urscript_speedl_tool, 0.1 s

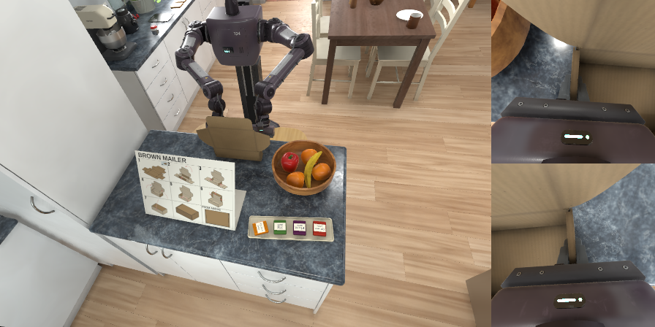R -262 956 870, -12 88 -46, -97 -1 23, 9. L -43 954 817, -11 87 -48, -97 0 23, 9. Base. Camera 1885, -10 79 61, 99 13 0

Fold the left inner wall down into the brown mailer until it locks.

speedl(in_tool([0.002, 0.003, -0.006, 0.00, 0.00, 0.00]), a=5) # right
rq_move(235) # right
speedl(in_tool([0.000, 0.000, 0.000, 0.00, 0.03, -0.01]), a=5) # left
rq_move(236) # left
set_base([0.000, 0.000, 0.00])
